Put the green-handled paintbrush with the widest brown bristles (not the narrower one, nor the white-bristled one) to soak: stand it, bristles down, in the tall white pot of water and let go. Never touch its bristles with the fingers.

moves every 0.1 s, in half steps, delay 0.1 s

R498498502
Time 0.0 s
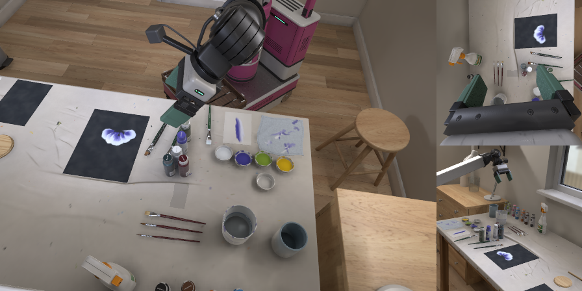C557 R483602344439579496499505600094e518572370

R497506514500496500500
R498520532498490502491
R498536556498482506500
R497550574498474508490
R497556584496470508500
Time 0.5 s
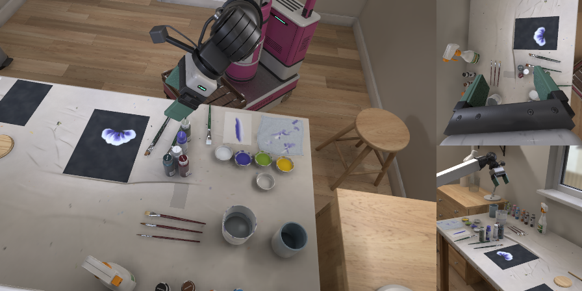C557 R483608352438578489489505599075e518577378

R499558586496470508489
R499558586496472508500
R499560584496472508489
R501562584498470508500
R503562584498470508489
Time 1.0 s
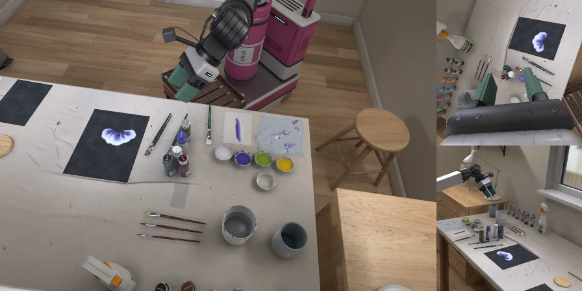C557 R483625374438572469463507593053e518595410

R503562582496470508500
R503564582496472508493
R503566580496472508500
R503566578496470508495
R503570576498470508500
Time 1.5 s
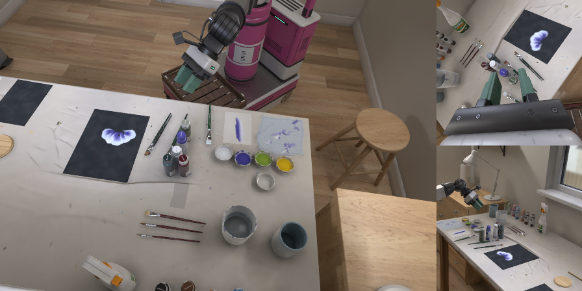C557 R484643396444566451439506579030e518615440

R503574574498472508500
R504578566496472508500
R502584560496470508500
R499590546498470508500
R494596532498470508500
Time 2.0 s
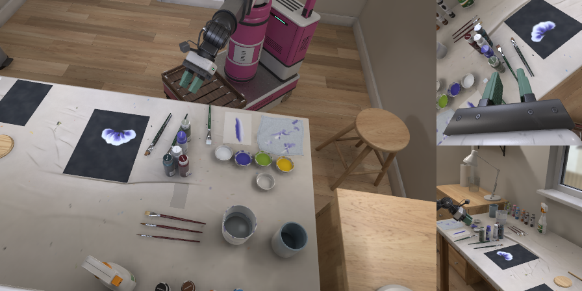C557 R485664413454560435419503559030e516636467

R491590511498476506500
R488576495498482504500
R491554485498488502500
R491534487
R494516494
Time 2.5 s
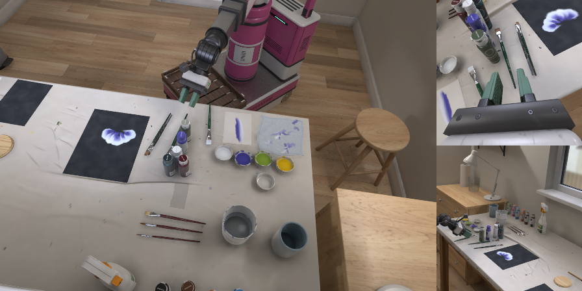C557 R484684414464557426410500544030e510657473

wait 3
R498498500
hold
R496496500
hold
hold
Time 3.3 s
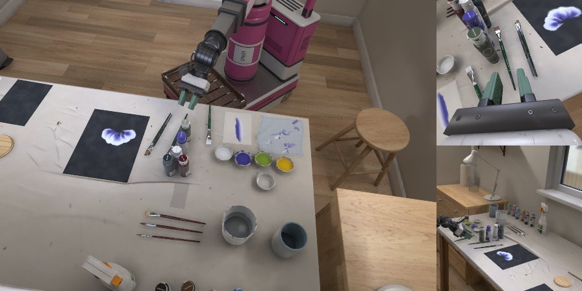C557 R483686413464557426410500544030e509659472

R498502498
R493518484504500500500
R488534467506500498500
R484542461506500496500
R484542465506500496500
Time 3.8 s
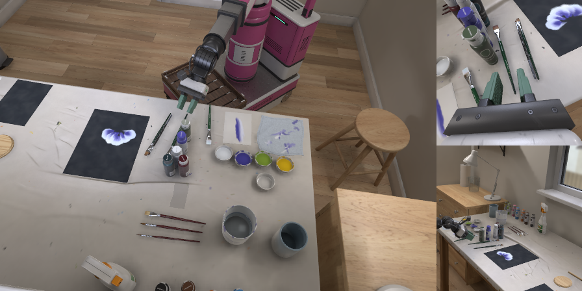C557 R482690409464559428410500544030e508661468

R488534473
R491522483
R494510494
hold
hold
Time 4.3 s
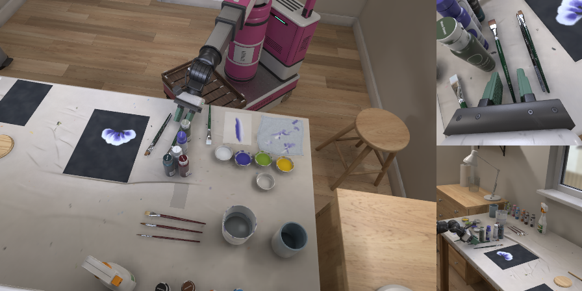C557 R479697403465561429410500544030e505667461

R500498500500500500470
hold
hold
R498498502
hold
